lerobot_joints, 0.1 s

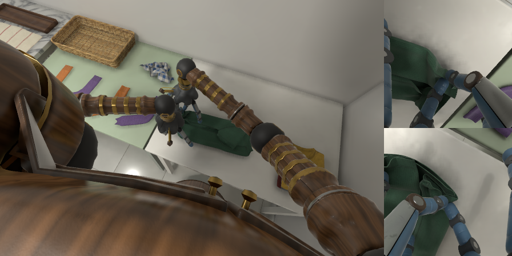R joints -14 42 -58 69 41 -94 87, 537 253 61, -11 4 -99, 93 -34 -11, 0, tips 0 -14 179, 119 0 176, 0 4 179, -115 0 177. L joints 81 59 -132 130 34 -83 46, 402 258 63, 10 4 -99, -94 34 -8, 0, tips 0 7 180, 127 0 172, 0 -11 178, -124 0 174. Torso joints 495. Base. Camera 91 26 916, 38 15 -91, 37 -93 0
{"right_j1.pos": -14.0, "right_j2.pos": 41.9, "right_j3.pos": -58.4, "right_j4.pos": 68.8, "right_j5.pos": 41.0, "right_j6.pos": -93.6, "right_j7.pos": 86.9, "right_grip.pos": 0, "right_thumb_x.pos": 0.0, "right_thumb_y.pos": -13.5, "right_thumb_z.pos": 178.9, "right_index_x.pos": 119.2, "right_index_y.pos": 0.0, "right_index_z.pos": 175.6, "right_middle_x.pos": 0.3, "right_middle_y.pos": 4.1, "right_middle_z.pos": 179.5, "right_ring_x.pos": -115.2, "right_ring_y.pos": 0.0, "right_ring_z.pos": 177.0, "left_j1.pos": 80.5, "left_j2.pos": 59.4, "left_j3.pos": -131.8, "left_j4.pos": 130.4, "left_j5.pos": 33.7, "left_j6.pos": -83.5, "left_j7.pos": 45.8, "left_grip.pos": 0, "left_thumb_x.pos": 0.0, "left_thumb_y.pos": 7.1, "left_thumb_z.pos": 179.7, "left_index_x.pos": 126.8, "left_index_y.pos": 0.0, "left_index_z.pos": 172.5, "left_middle_x.pos": 0.2, "left_middle_y.pos": -11.2, "left_middle_z.pos": 178.0, "left_ring_x.pos": -123.8, "left_ring_y.pos": 0.0, "left_ring_z.pos": 174.3, "t1.pos": 494.9, "forward.pos": 0.0, "left.pos": 0.0, "turn_left.pos": 0.0}

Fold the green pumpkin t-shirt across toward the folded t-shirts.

{"right_j1.pos": -12.9, "right_j2.pos": 41.8, "right_j3.pos": -58.3, "right_j4.pos": 70.4, "right_j5.pos": 41.0, "right_j6.pos": -95.0, "right_j7.pos": 86.8, "right_grip.pos": 0, "right_thumb_x.pos": 0.0, "right_thumb_y.pos": 10.7, "right_thumb_z.pos": 162.8, "right_index_x.pos": 115.3, "right_index_y.pos": 0.0, "right_index_z.pos": 177.4, "right_middle_x.pos": 0.2, "right_middle_y.pos": -30.7, "right_middle_z.pos": 152.0, "right_ring_x.pos": -116.2, "right_ring_y.pos": 0.0, "right_ring_z.pos": 176.5, "left_j1.pos": 79.7, "left_j2.pos": 58.8, "left_j3.pos": -131.0, "left_j4.pos": 131.3, "left_j5.pos": 34.0, "left_j6.pos": -85.0, "left_j7.pos": 46.5, "left_grip.pos": 0, "left_thumb_x.pos": 0.0, "left_thumb_y.pos": -18.9, "left_thumb_z.pos": 161.3, "left_index_x.pos": 129.7, "left_index_y.pos": 0.0, "left_index_z.pos": 170.5, "left_middle_x.pos": 0.2, "left_middle_y.pos": 22.9, "left_middle_z.pos": 153.2, "left_ring_x.pos": -128.9, "left_ring_y.pos": 0.0, "left_ring_z.pos": 170.8, "t1.pos": 494.9, "forward.pos": 0.0, "left.pos": 0.0, "turn_left.pos": 0.0}
